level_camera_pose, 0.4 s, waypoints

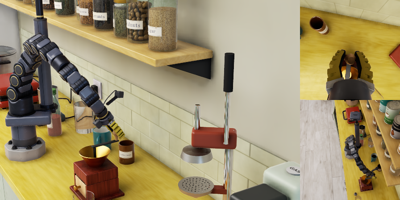R -124 675 1641, 47 84 28, 56 -4 -83, 25. Camera 885, 0 32 95, 100 1 0
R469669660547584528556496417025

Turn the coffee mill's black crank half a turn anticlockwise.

R464669666535587535575497434023
